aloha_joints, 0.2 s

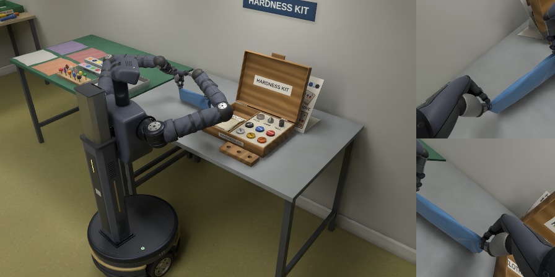R joints 104 34 -83 104 70 -79 64, 573 -68 103, 7 8 -99, 98 15 8, 0, tips 15 39 125, 17 53 126, 7 45 63, -10 43 56, -22 42 51. L joints 118 46 -99 111 75 -73 69, 559 147 104, 8 -7 -99, -100 2 -8, 0, tips 15 -40 125, 16 -54 126, 6 -45 63, -10 -43 56, -22 -42 51. Torso joints 447. Base. Camera -859 -1468 1123, 60 59 -55, 69 -72 -1
[2.054, 0.800, -1.719, 1.930, 1.316, -1.267, 1.198, 0.00, 0.015, -0.040, 0.125, 0.016, -0.054, 0.126, 0.006, -0.045, 0.063, -0.010, -0.043, 0.056, -0.022, -0.042, 0.051, 1.819, 0.600, -1.448, 1.808, 1.220, -1.372, 1.112, 0.00, 0.015, 0.039, 0.125, 0.017, 0.053, 0.126, 0.007, 0.045, 0.063, -0.010, 0.043, 0.056, -0.022, 0.042, 0.051, 0.447, 0.000, 0.000, 0.000]

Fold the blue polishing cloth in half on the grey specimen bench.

[2.043, 0.829, -1.725, 2.007, 1.266, -1.265, 1.256, 0.00, 0.018, -0.065, 0.115, 0.021, -0.029, 0.115, 0.006, -0.045, 0.063, -0.010, -0.042, 0.056, -0.022, -0.042, 0.051, 1.802, 0.632, -1.454, 1.894, 1.173, -1.367, 1.171, 0.00, 0.017, 0.064, 0.115, 0.021, 0.028, 0.114, 0.007, 0.045, 0.063, -0.010, 0.042, 0.056, -0.021, 0.041, 0.051, 0.447, 0.000, 0.000, 0.000]
